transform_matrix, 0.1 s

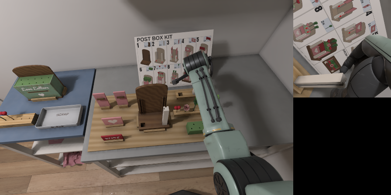R 696 -224 965, -9 -49 -87, 97 -23 4, 22, tips 19 28 148, 20 85 150, 8 53 89, -13 49 80. Base. Camera 283 143 1506, 56 -12 -82, -28 -96 -5
matrix: 0.217 0.972 -0.085 0.696 0.840 -0.231 -0.491 -0.224 -0.498 0.035 -0.867 0.965; gripper: 0.022; thumb: 0.019 0.028 0.148; index: 0.020 0.085 0.150; middle: 0.008 0.053 0.089; ring: -0.013 0.049 0.080
base: 0.000 0.000 0.000

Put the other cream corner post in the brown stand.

matrix: 0.217 0.972 -0.085 0.696 0.840 -0.231 -0.491 -0.224 -0.497 0.035 -0.867 0.965; gripper: 0.016; thumb: 0.019 0.032 0.148; index: 0.020 0.081 0.150
